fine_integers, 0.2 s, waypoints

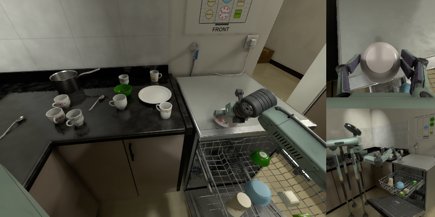R 806 45 904, 58 27 -77, 41 -91 0, 99. Base. Head 32 39. Camera 229 45 1343, 66 41 -63, 52 -85 0
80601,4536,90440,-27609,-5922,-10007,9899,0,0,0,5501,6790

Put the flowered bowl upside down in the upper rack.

78225,381,90205,-28630,-3232,-10393,9524,12,5,1,5503,6789
